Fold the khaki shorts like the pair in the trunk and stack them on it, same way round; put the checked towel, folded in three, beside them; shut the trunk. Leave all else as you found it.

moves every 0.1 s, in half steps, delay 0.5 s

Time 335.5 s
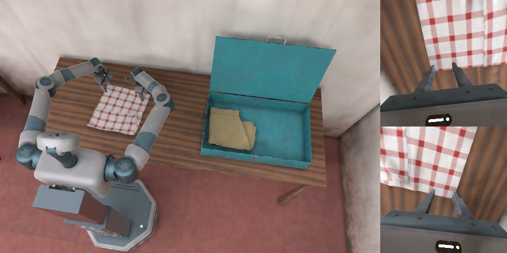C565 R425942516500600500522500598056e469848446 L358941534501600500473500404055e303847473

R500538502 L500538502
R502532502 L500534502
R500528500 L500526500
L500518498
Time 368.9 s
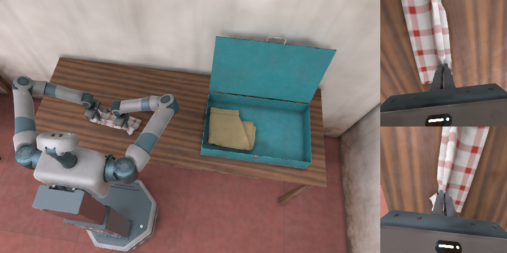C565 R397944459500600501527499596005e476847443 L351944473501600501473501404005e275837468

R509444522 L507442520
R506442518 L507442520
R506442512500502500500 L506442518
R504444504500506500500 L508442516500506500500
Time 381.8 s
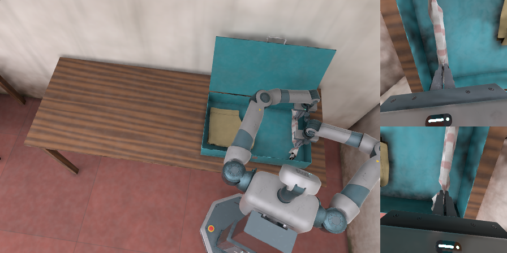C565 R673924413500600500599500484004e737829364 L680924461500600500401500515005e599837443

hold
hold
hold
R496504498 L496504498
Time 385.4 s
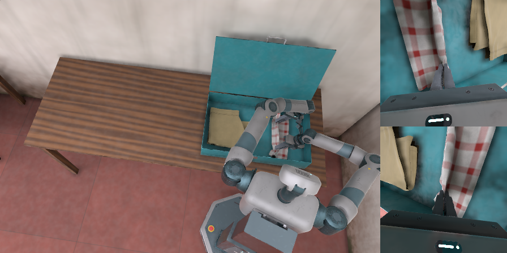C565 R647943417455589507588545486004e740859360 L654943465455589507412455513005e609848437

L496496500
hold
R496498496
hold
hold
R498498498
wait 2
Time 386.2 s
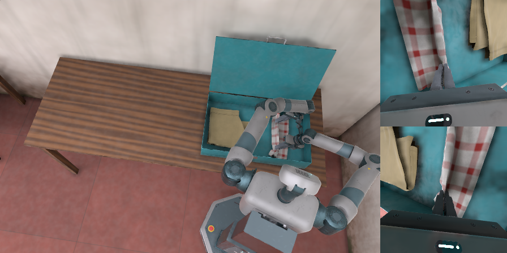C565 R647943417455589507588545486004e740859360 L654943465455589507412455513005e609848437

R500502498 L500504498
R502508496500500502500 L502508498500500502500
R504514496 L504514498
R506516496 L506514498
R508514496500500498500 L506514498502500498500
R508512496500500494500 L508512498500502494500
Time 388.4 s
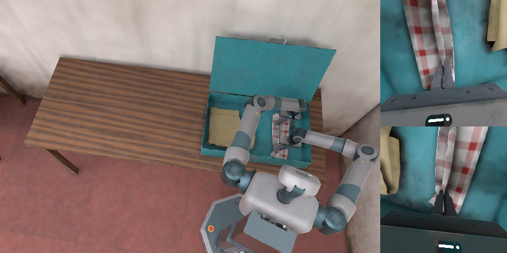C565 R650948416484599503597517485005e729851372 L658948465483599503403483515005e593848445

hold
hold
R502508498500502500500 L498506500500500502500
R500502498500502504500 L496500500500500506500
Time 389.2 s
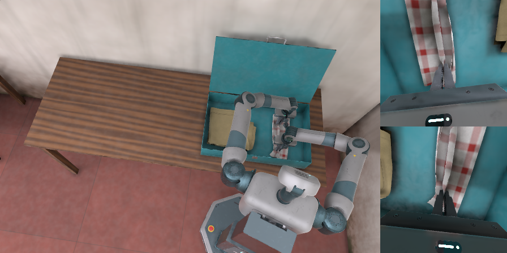C565 R650948416499600500599501485005e720848378 L658948465500600501401499515005e582848448

R490502498 L490500500500500504500
R486502498500500502500 L486500500
R484502498 L484500500
R482502498500500502500 L482500500502502502500
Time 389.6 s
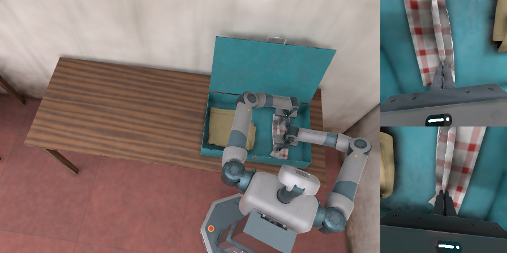C565 R650947416495600501599505484004e722848377 L658947465495600501401495515004e584847448

R480500501500500504500 L480500503
R480498501 L480500503502500504500
R482498500502500504500 L482500502
R486500500 L486500500
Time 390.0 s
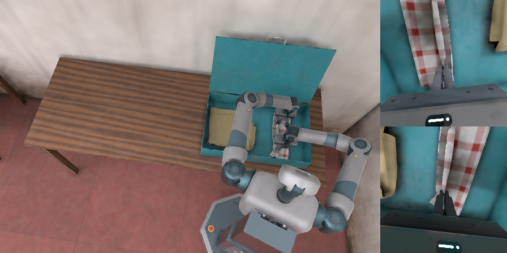C565 R649947416494600501599506485004e722848377 L656947465494600501401494515004e583847448

R490502498500500498500 L488502500500500500500
R492504498500500494500 L492504500500500496500
R494506498498500492500 L494508500500500492500
R496510498498500490500 L496510500500500490500
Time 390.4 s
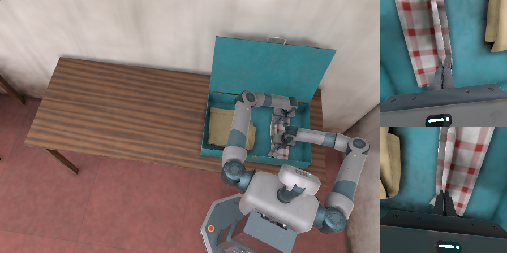C565 R646947417492600501599508485004e720849378 L653947466493600501401492515004e581847449

R498510498498500490500 L498510500500500490500
R498510496498500490500 L498510498500500490500
R500506496
L500504500500500496500
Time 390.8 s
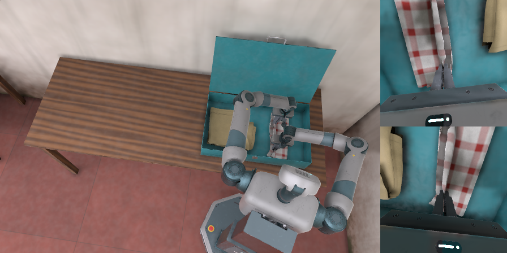C565 R644948417494600501599506485004e718850379 L652948466494600501401494515004e579847449

L500502500
hold
hold
R496504496500500500510 L496502500500500500510
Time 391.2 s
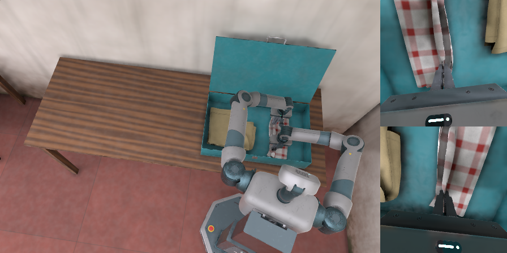C565 R644949417500600500599500484004e714850382 L651949466499600501401499515004e575848450

R494504498500500500513 L492502500500500500514
R490502498 L490502500
R490500500500500500505 L490502498500500500505
R490500498 L490502498
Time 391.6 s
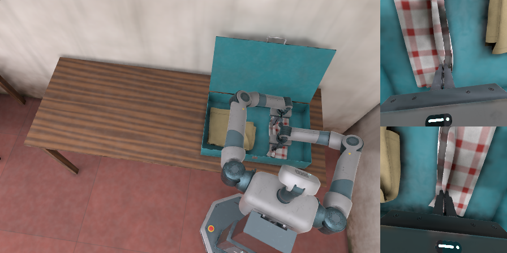C565 R644949417500600500599500484004e714850382 L651949466500600500401500515004e574848450

R492500500500500500506 L490502498500500500505e500498500
R492500500 L490502498
R492500500502500500505 L492500498500502500506
R492502500 L492500498
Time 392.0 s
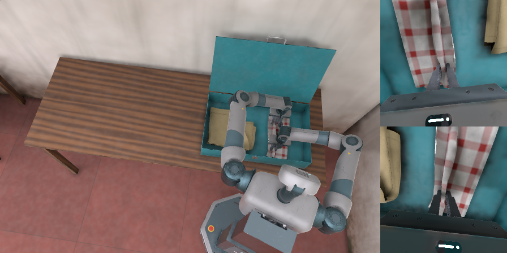C565 R643950417500600500599500484022e713850382 L650950466500600500401500515023e573848450

R492500498500500500506 L490500498500500500505
R492500498 L490502498
R492500498500500500505 L490502498500500500506
R492500500 L492500498
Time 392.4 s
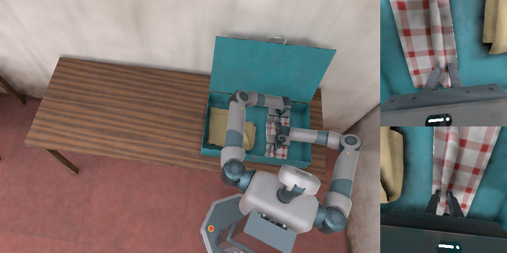C565 R641950417500600500599500484033e712850383 L649950466500600500401500515034e572847450

R492500500500500500506 L492500498500500500505
R492500500 L492500498
R492500500500500500505 L490500498500500500506
R492500500 L490500498
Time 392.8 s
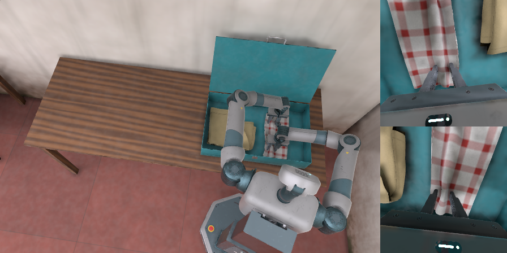C565 R640950417500600500599500484044e711850383 L647950467500600501401500515044e571847450

R492500500500500500506 L490500498500500500506
R492500500 L492500500
R492500500500500500505 L492500500500500500505
R492500500e492500504 L492500498
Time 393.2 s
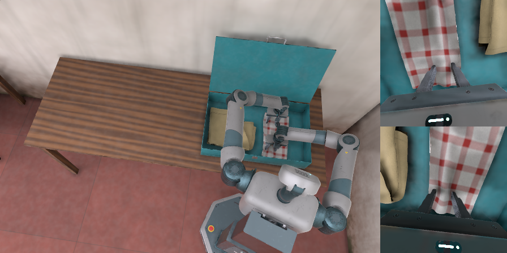C565 R638950418500600500599500485055e710850384 L646950467500600501401500515055e570847451

Re492498504 L492500498
R496500498 L494500498
hold
hold
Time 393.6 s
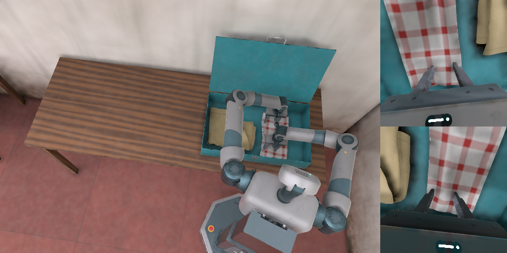C565 R637950418500600500599500485066e709851384 L645950467500600501401500515065e568847451

hold
R500492498 L498494496
R500484498 L498484496
R500474498 L500474498
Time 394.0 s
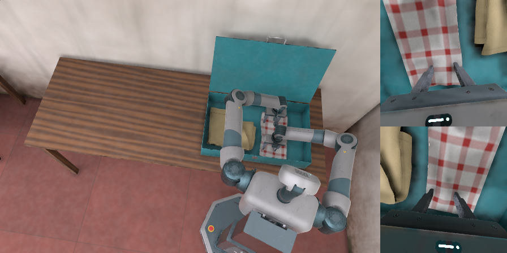C565 R636950418500600500599500485066e708850385 L644950467500600501401500515065e567847451

R500466498 L502464498
R500460498 L502460496
R502454498 L500454496
R504446496502500500500 L498444496502492500500
R508438492506500500500e510482496 L494432498504482500500e488456502
R512424486506500498500e520444491 L488416494504476498500e478442501
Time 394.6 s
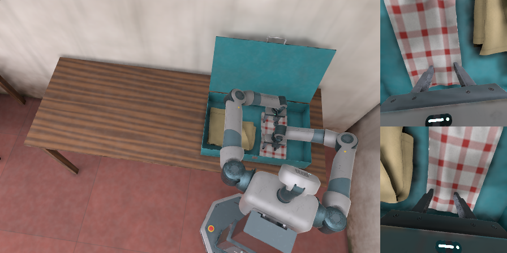C565 R636947418500600500599500485066e708848385 L644947467500600500401500515066e567845451

R518410482508500498500e526426485 L484400492506474498500
R523394477 L478382489506474498500
R527386471506500500500 L472372487506474498500
R531380467506500500500 L468364485506474498500
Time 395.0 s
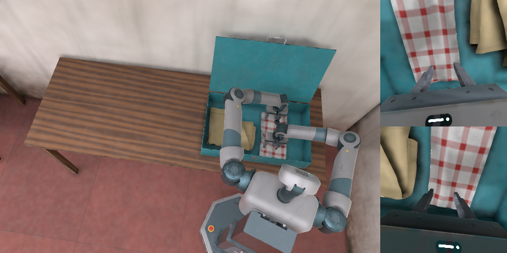C565 R636940418500600500599500485066e710843384 L643940467501600501401500513066e564840451

R535380463506498500500 L466362485506474498500e454426489
R535380463506498498500 L466360485506474498500e456422485
R535382463506500498500 L466364485506474498500e457420481
R533390465506500498500 L466372487506474498500
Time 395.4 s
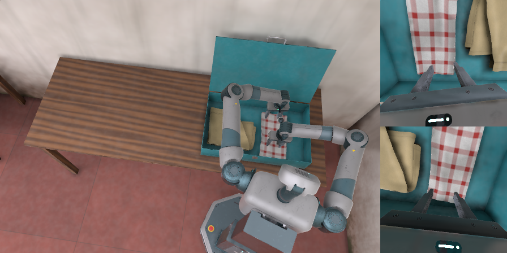C565 R639925415501600505599500485066e715830381 L641923466502600505400502499066e558828451

R529398469506500500500 L470384487506474498500
R525414473506498498500 L474400489504472498500
R521430479506500498500 L480418491504474498500
R514454486 L486448492502482500500
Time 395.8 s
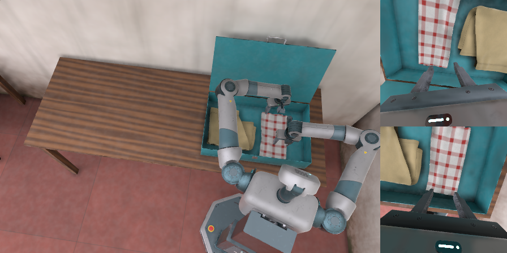C565 R645905410501600509599500485066e722817374 L635901464503600509401504484066e549815449

L494472496
hold
hold
hold
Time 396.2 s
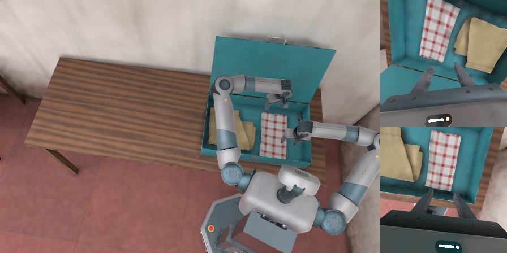C565 R649889406502599513599500486066e727807367 L630882463503599513405507469066e543806446

hold
hold
hold
R502498496 L502498496
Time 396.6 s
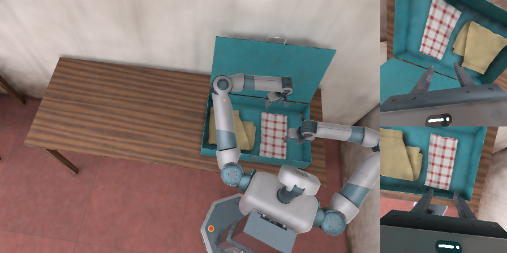C565 R651885405502599514599500485066e728805366 L629878462502599513407507463066e543804445

hold
hold
R518500496506494500500e520502483 L500488498504496496500
R534500495512490500500e537504467 L498478502508494494500
R552502493516486502500e557510448 L494468508510490490500
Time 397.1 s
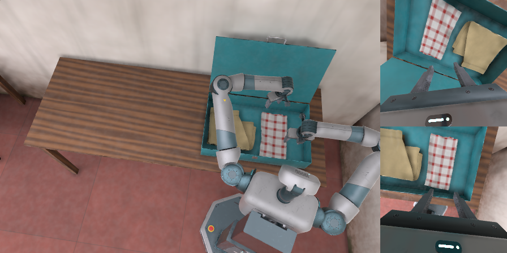C565 R651885405502599514599500485066e728805366 L629877462502599513407507464066e543804445

R564500490518484502500 L494462510512488488500
R572502490518484502500 L492458512512488486500e466484489
R580502490518484500500 L492454512514486484500
R584504488516486500500 L490452516514484482500
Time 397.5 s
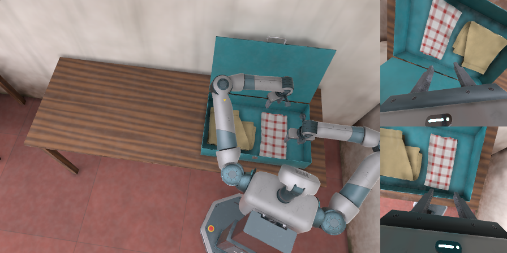C565 R653885405502599516599500488066e730805364 L629876462503599515408509462066e542803445

R586504488516486500503 L490448516516484482500
R588504488518486500500 L488444518515484480500
R588504488518484500500 L488442518517484480503
R586504488518484500500 L489440520517482480500
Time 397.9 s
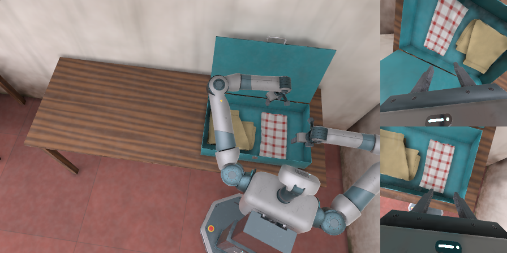C565 R664886404499596526600502497066e742808353 L628870465510597522412519457066e536801443

R584504488518484498500 L488438518517480480500
R578504490518486498500e545536395 L487436520519480477500e464486483
R572506490518486500500e539534397 L485436520519480477500e461486481
R564506490518486502500 L483436522519480475500
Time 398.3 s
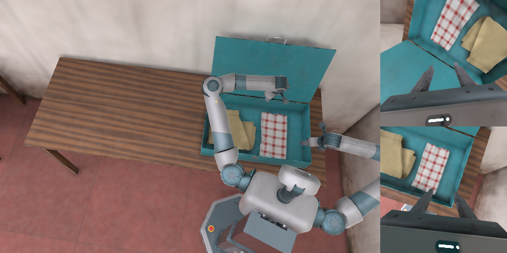C565 R678887402496593535600502506069e754814336 L626861468518593532419532451067e529799440

R560508488518486504500 L483434522519480475500
R556510486518486504500 L485432522519480477500
R556514484518486506500 L485432522519480477500
R553516481518486506500 L485434522517480478500
